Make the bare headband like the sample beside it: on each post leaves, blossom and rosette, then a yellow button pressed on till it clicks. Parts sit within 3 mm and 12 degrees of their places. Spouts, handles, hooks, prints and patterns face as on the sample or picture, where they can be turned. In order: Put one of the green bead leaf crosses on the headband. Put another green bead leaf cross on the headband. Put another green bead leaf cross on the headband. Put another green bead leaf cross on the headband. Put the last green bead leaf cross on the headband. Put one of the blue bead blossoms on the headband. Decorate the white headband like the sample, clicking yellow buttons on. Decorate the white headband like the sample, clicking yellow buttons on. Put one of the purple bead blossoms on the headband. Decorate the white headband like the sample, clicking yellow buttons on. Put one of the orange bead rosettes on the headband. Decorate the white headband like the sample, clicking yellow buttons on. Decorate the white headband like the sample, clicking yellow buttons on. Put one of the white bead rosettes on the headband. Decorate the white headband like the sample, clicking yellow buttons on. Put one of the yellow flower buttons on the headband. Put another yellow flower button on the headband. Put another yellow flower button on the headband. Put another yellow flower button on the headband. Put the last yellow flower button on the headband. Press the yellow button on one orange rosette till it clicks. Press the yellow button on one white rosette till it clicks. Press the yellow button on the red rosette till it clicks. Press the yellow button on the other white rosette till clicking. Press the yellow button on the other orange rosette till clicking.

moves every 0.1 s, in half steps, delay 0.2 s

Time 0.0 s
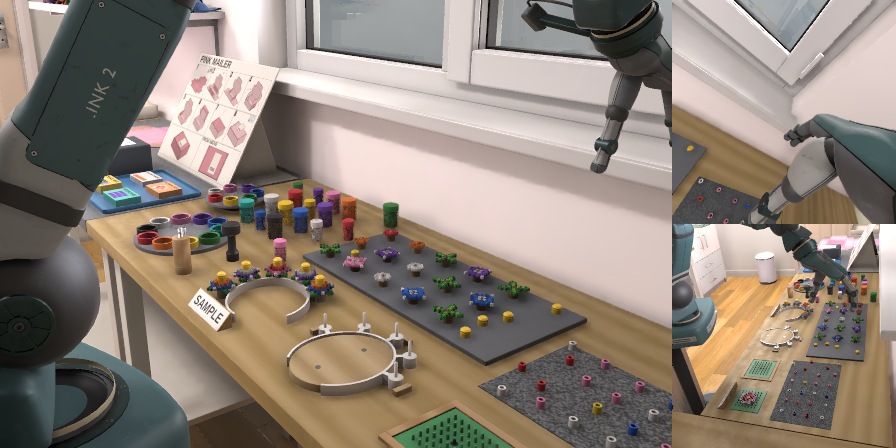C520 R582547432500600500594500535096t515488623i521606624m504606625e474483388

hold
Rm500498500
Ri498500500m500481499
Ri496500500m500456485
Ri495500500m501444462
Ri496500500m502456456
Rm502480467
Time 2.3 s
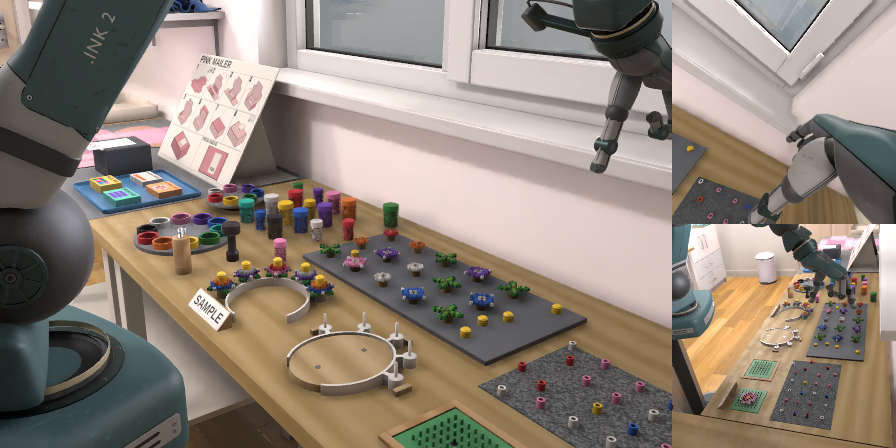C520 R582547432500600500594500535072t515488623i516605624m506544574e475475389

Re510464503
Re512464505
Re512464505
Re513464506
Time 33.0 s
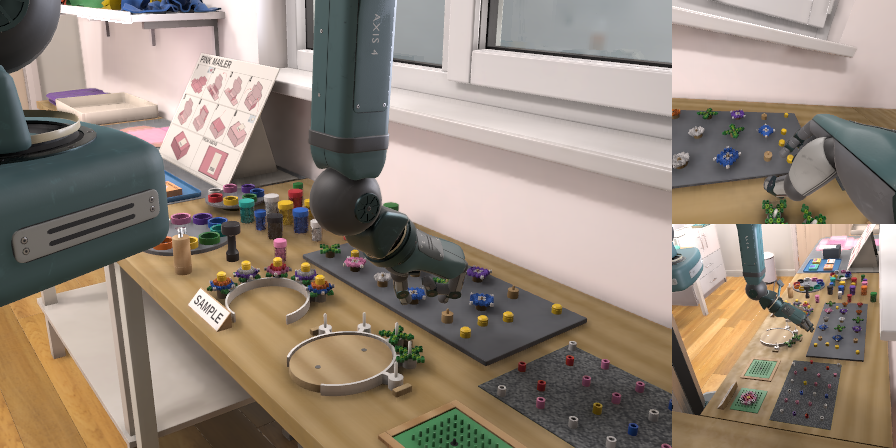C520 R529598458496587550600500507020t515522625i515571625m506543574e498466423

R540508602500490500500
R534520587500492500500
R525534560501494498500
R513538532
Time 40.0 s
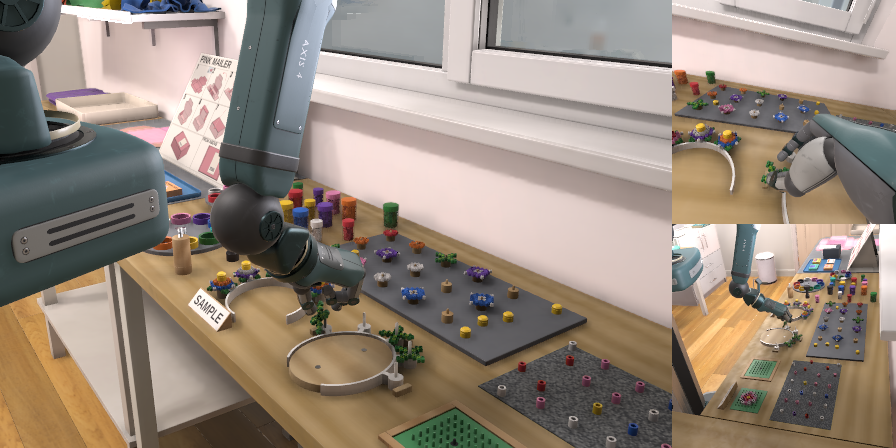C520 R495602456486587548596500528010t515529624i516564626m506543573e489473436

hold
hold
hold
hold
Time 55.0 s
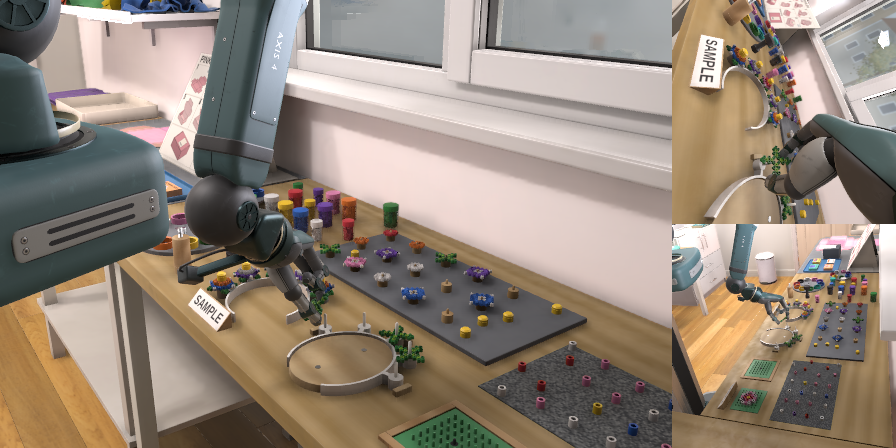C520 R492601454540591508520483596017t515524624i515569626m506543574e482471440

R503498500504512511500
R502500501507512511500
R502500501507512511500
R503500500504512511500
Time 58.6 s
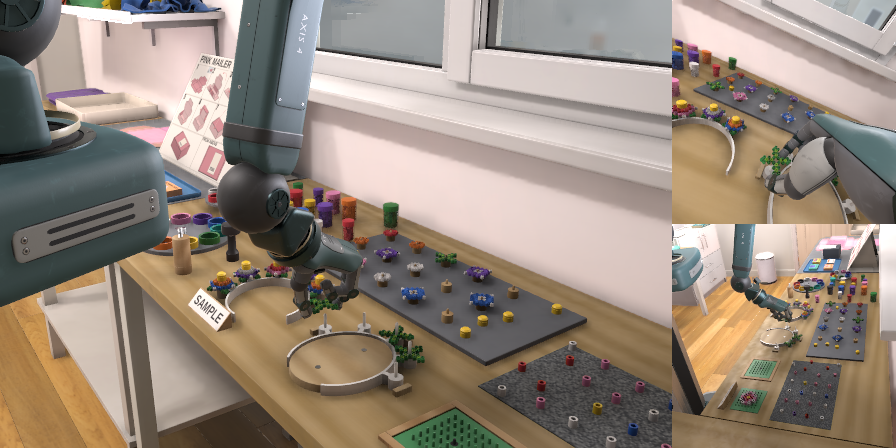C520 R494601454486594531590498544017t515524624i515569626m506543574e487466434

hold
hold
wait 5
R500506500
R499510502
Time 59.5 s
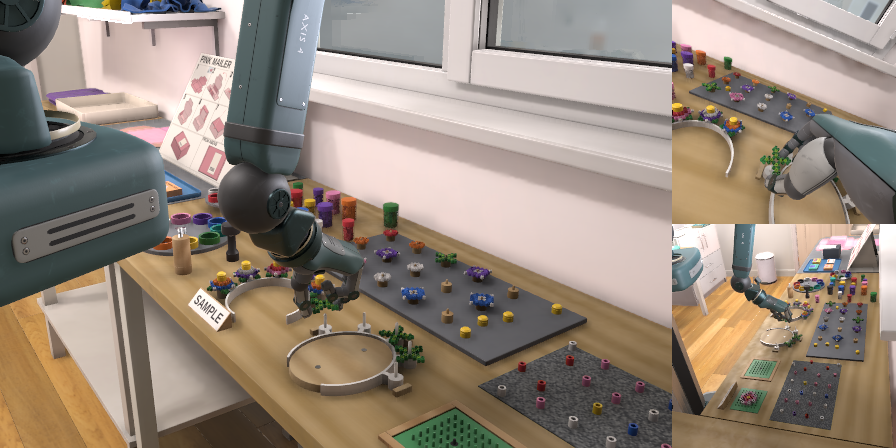C520 R494601454485594532591500542017t515524624i515569626m506543574e487466434

R499512502
R500510500
R500508500
R500506500
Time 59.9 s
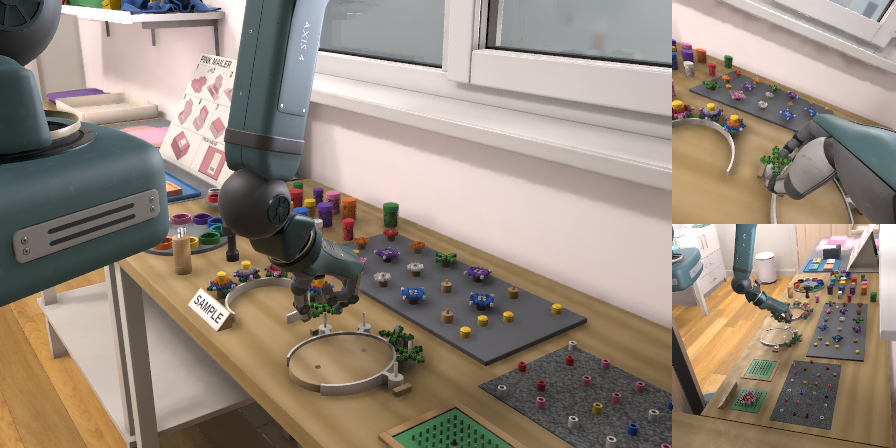C520 R494603455485594532591500542017t515524624i515569626m506543574e487468435

R500504500
R500504500
R500504500
R500504500
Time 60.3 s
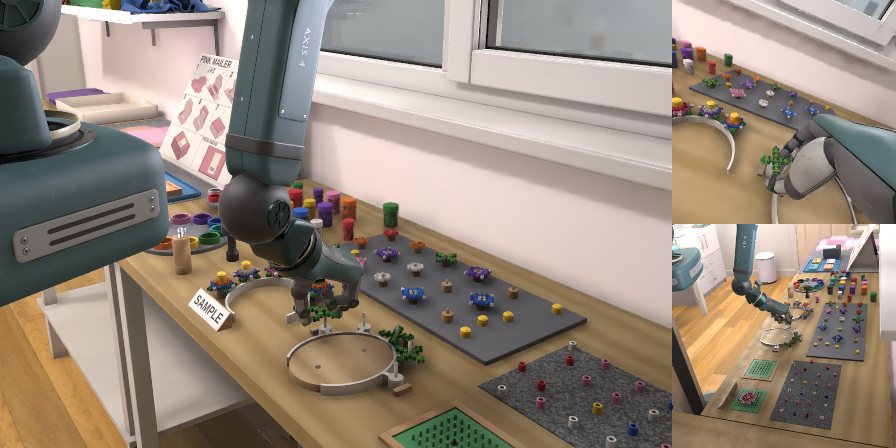C520 R494604455485594532591500542017t515524624i515569626m506543574e488470435

hold
hold
hold
hold
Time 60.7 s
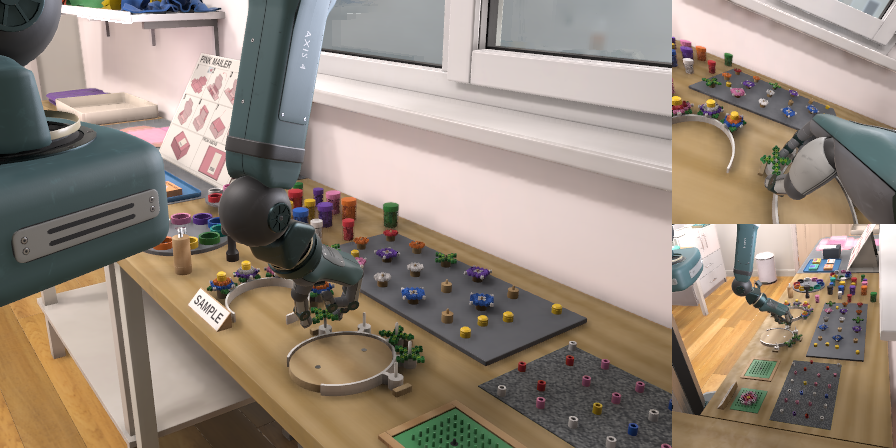C520 R494605455485594532591500542017t515525624i515569626m506543574e488470435

hold
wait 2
R502502501
R502504501
R500506500
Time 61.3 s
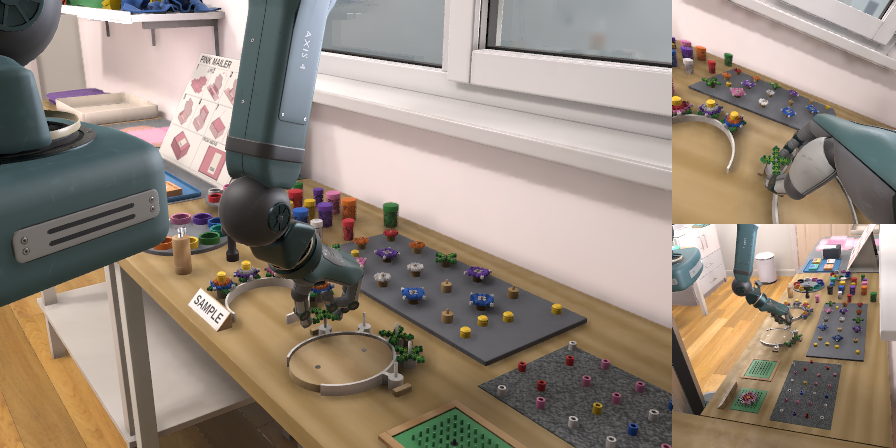C520 R494605455485594532591500542017t515525624i515569626m506543574e488470435

R500506500
R500504500497498500500
R502502501496494499500
R502500501494492498500
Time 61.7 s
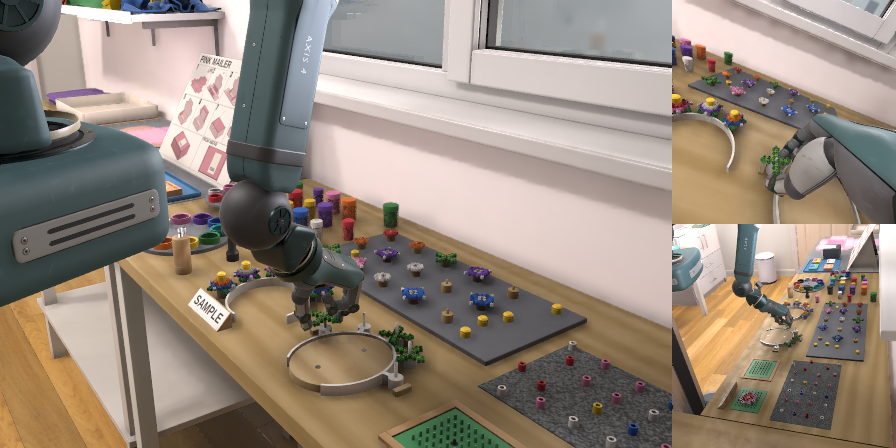C520 R494606455485594532591500542017t515525624i515569626m506543574e488471436

R500500500494490495500
R500500500494490495500
R500500500493490496500
R502498501493490496500
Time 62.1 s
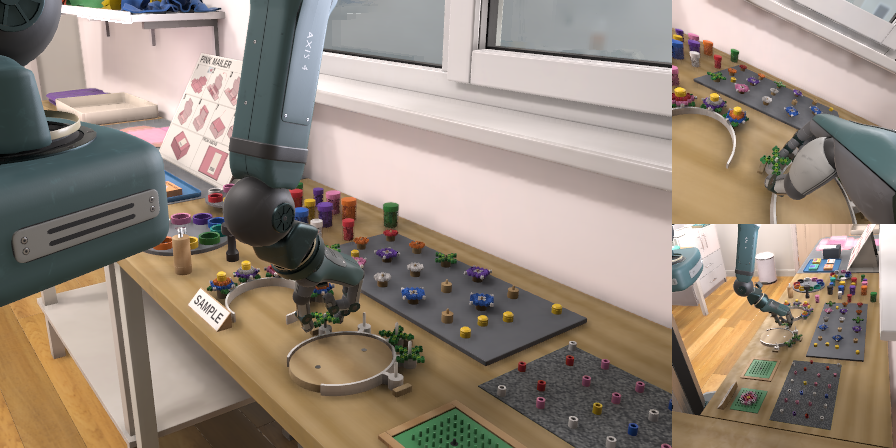C520 R494606455486595527588499547017t515525624i515569626m506543574e488471435

R502498501493490496500
R500500503494492498500
R500500503494492498500
hold
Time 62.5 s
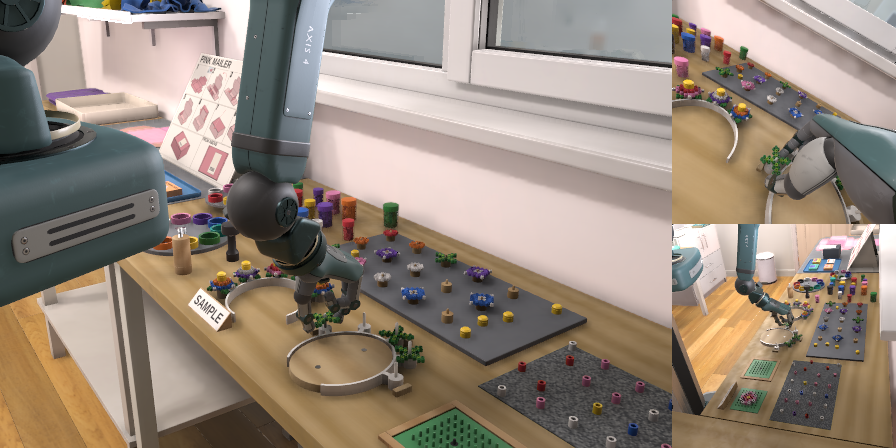C520 R495606455487597521585500553017t515525624i515569626m506543574e487469435

hold
hold
Rt500497500i500503500
hold
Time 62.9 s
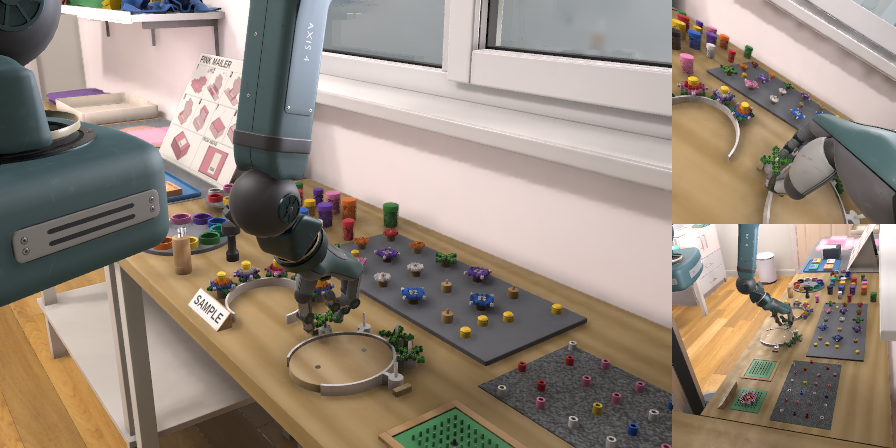C520 R495606455487597518583500556017t515525624i515569626m506543574e487468435

hold
hold
hold
hold
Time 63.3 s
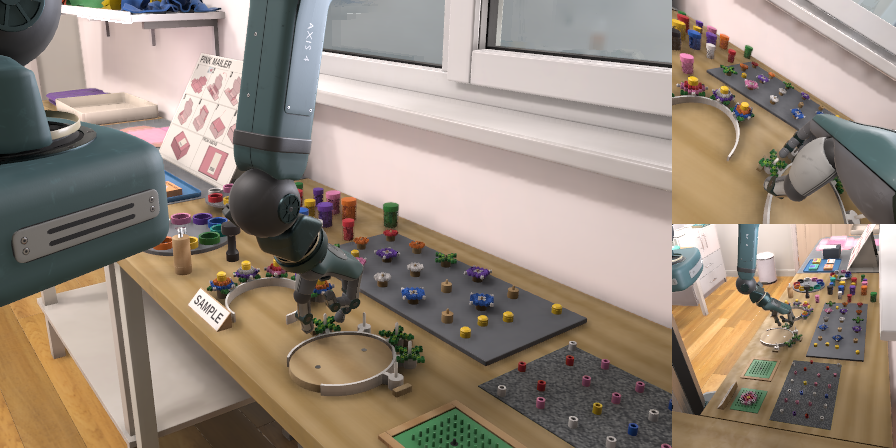C520 R495606455487597518583500556021t515522625i515572626m506543574e487468435

hold
hold
hold
hold
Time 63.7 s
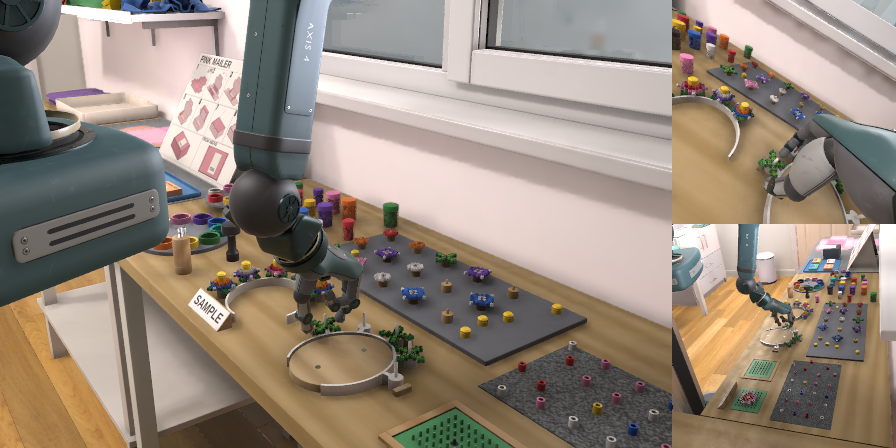C520 R495606455487597518583500556021t515522625i515572626m506543574e487468435

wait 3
R500498500
R500486500
R500472500
R499464510500494497500
R501464524497488495500
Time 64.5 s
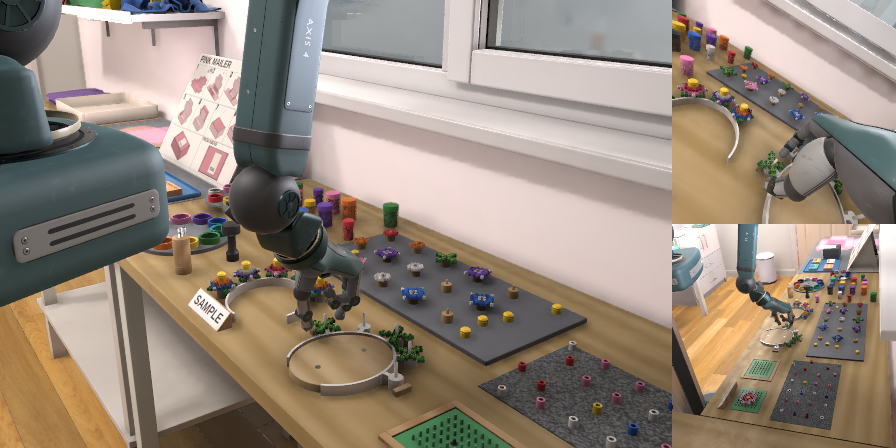C520 R495605455487597518583500556021t515522625i515572626m506543574e487467435

R499474544494478492500
R498484561492472488500
R499494570492468488500
R499498575492468485500
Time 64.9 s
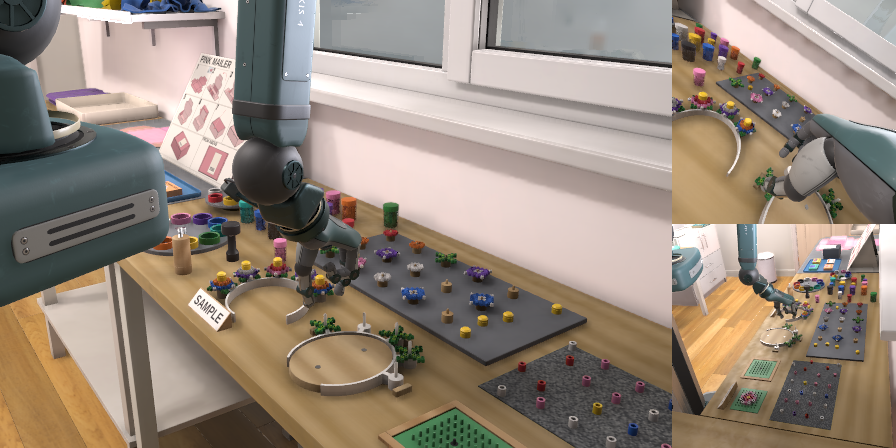C520 R495599461490598514577498564021t515522624i515572626m506543574e483460433

R499500575492466485500
R498500577492466485500
R496498576492468485500
R496498576493468484500
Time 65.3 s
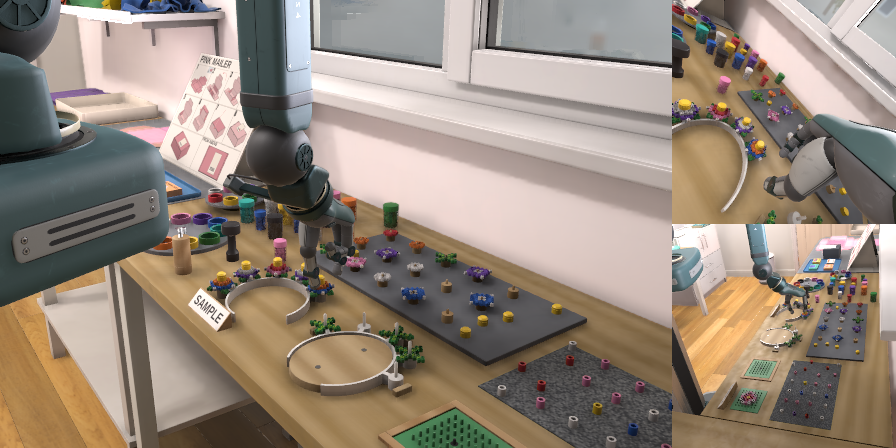C520 R495598476498600506559496581021t515522624i515572626m506543574e477459437

R498500577493468484500
R498500580493468484500
R497500581494468482500
R495500580494468482500
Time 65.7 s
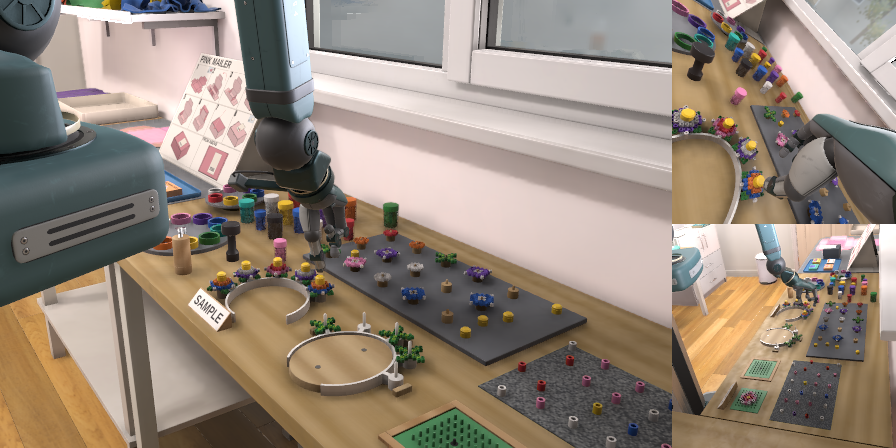C520 R495598491508600501538496592021t515522624i515572626m506543574e473461441

R495500580494468482500
R498500580494470482500
R498504580494470482500
R498512577494470482500
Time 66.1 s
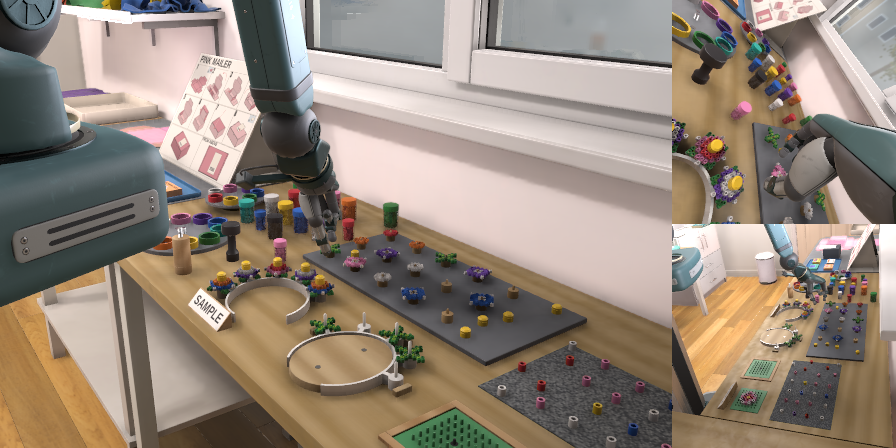C520 R495598508521598500516497599021t515522624i515572626m506543574e469466445

R496528560496476486500
R496540539498486490500
R497538519500492494500
R499528507
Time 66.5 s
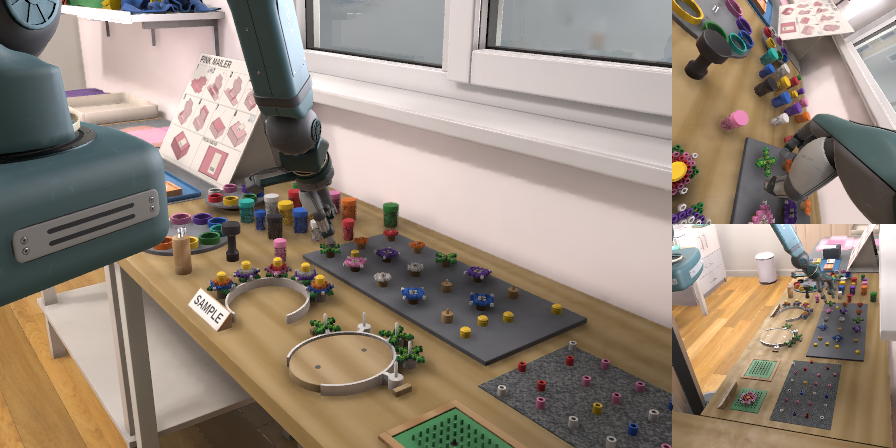C520 R496602521532595501497500600021t515522624i515572626m506543574e467474450

R499514502
hold
hold
hold
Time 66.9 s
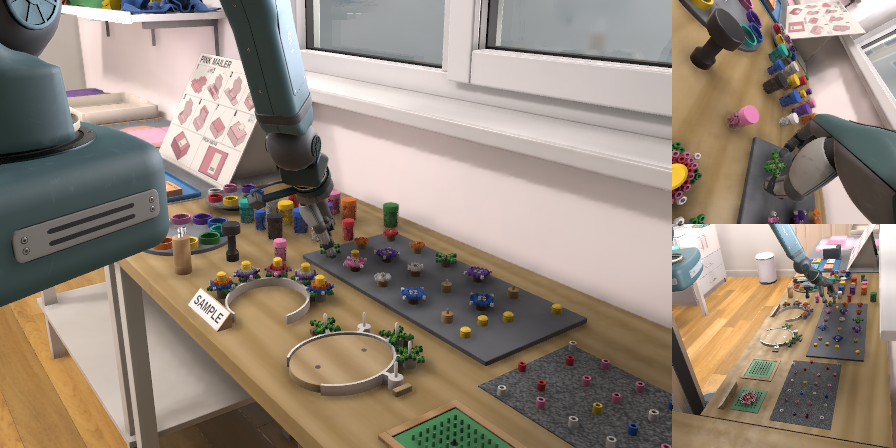C520 R496607523534594501495500600021t515522624i515572626m506543574e467480452

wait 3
R498500499t500503499i500496499
Rt500504499m500500498
Rt500502500i500497500m500501500
Rt500502500i500498500m500500499
Ri500499500m500500498
Rt500502500i500498500m500500501
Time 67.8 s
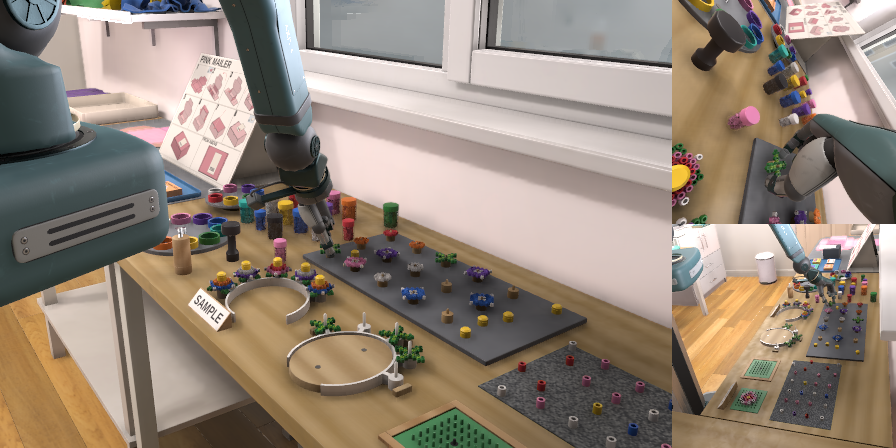C520 R495607523533594502495500600017t515524624i515568625m506544573e467480452

Rt500501500i500498500m500500501
Ri500498500m499500500
Rm500500501
Rt500502500i500498500m500500499
Rt499500500i500499500m500500501
Rt500502500
Rt499500500i500499500
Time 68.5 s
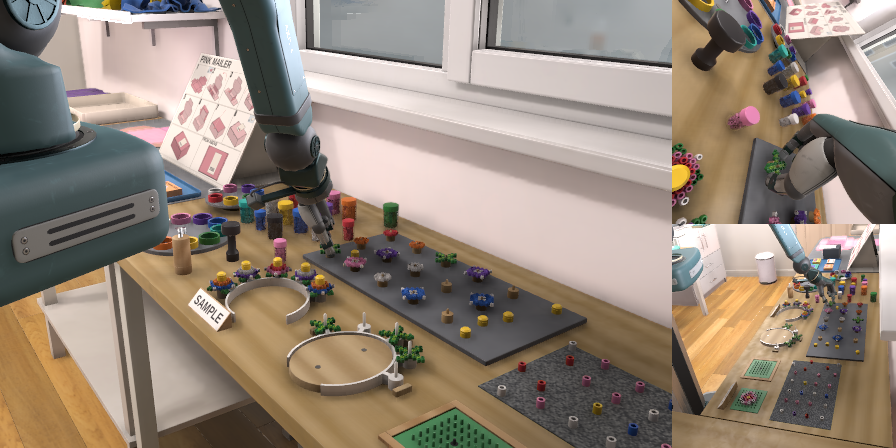C520 R495607523533594502495500600013t515527624i516565625m506543573e467480452

Rt500502500i499500500
Rt500500501i500499500
Rt500501500m500500499
Rm500501500
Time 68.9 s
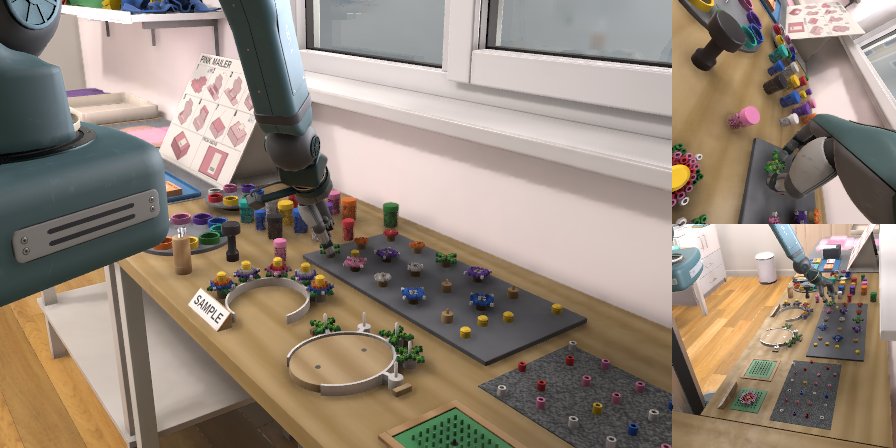C520 R495607523533594502495500600012t515527624i515565625m506543574e467480452

hold
Rt500501500m500500499
hold
hold
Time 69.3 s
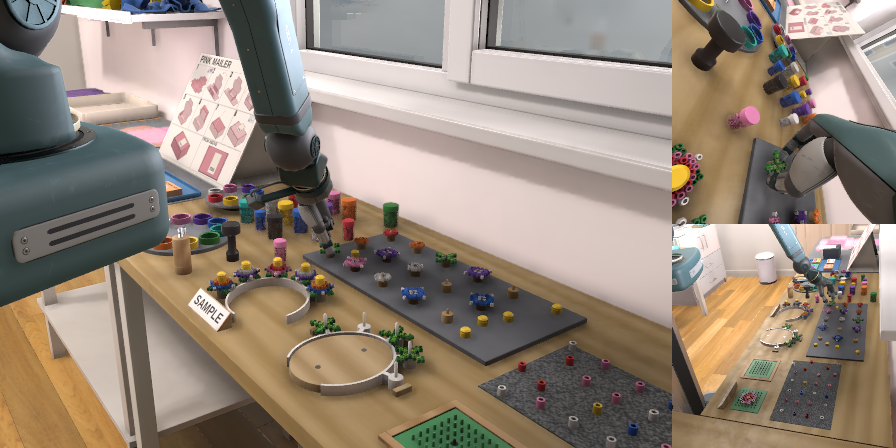C520 R495607523533594502495500600012t515528624i516565625m506544574e467480452

hold
hold
hold
R500494500
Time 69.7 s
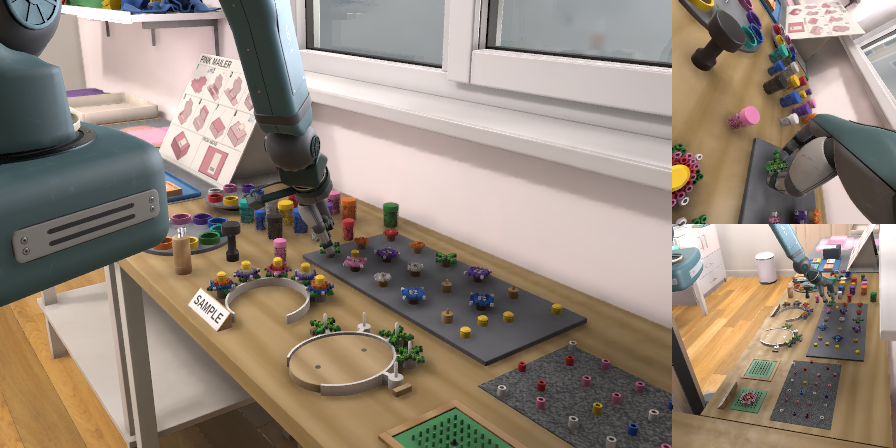C520 R495607523533594502495500600011t515528624i516564625m506543572e467480452

R500486500
R501476496
R503470487500502500500
R507466461500504500500
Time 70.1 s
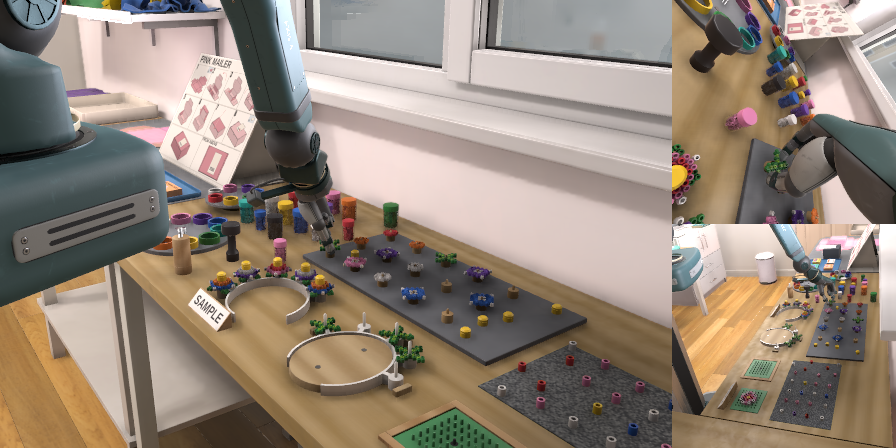C520 R495605523533594502495500600011t515528624i516564625m506543572e467479451

R513468435500508500500
R517478412500510500500
R520490399500512500500
R521498395500512500500
